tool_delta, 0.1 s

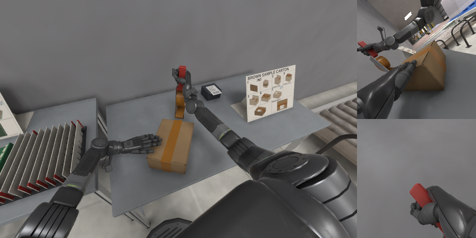R -31 359 683, -85 -22 47, 52 -37 77, 0, tips 28 52 114, 21 44 91, 6 33 77, -8 26 74, -20 25 71. L -167 653 378, 41 90 16, -84 44 -32, 30, tips 56 -104 74, 27 -144 97, 4 -154 102, -18 -145 97, -40 -123 85. Base. Head -32 46. Camera 701, 0 72 69, 100 0 0

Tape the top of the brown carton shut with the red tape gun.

R462490494500495509500t503514492i499493494m500499494r500500497l501500495 L501506506495501499485t500500500i498505506m499507508r500504505l501500500 B500500500 E501500
